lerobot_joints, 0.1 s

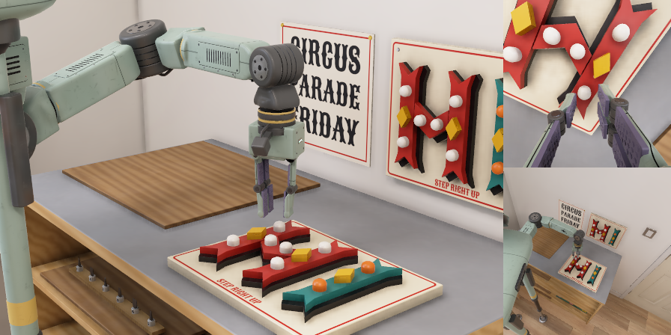R joints 13 107 86 104 72 90 61, 421 -445 87, 0 0 -100, -4 100 0, 29. Torso joints 615. Base. Camera -750 -963 556, 86 42 -30, 43 -90 -1
{"j1.pos": 12.5, "j2.pos": 107.2, "j3.pos": 85.9, "j4.pos": 103.7, "j5.pos": 72.4, "j6.pos": 89.9, "j7.pos": 60.8, "grip.pos": 24, "t1.pos": 615.4, "forward.pos": 0.0, "left.pos": 0.0, "turn_left.pos": 0.0}

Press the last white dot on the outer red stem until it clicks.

{"j1.pos": 13.2, "j2.pos": 105.7, "j3.pos": 86.4, "j4.pos": 103.5, "j5.pos": 74.0, "j6.pos": 89.8, "j7.pos": 68.3, "grip.pos": 24, "t1.pos": 615.4, "forward.pos": -0.1, "left.pos": 0.0, "turn_left.pos": 0.0}
